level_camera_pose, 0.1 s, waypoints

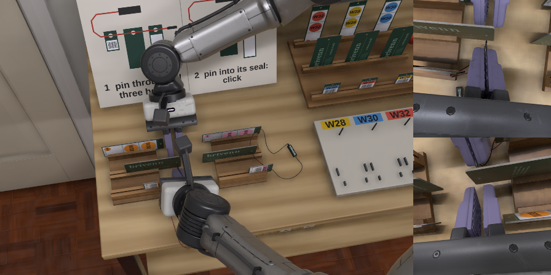R -48 853 418, 12 71 -70, -98 0 -18, 8. L -39 854 354, -26 69 67, 96 22 15, 2. Base. Camera 884, 1 89 46, 100 -2 0
R488713355512571430402500482008 L490714338474569567596522515002 B500500500

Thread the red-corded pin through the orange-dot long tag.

R488714354512571431402500482009 L490713340473569567596523515000
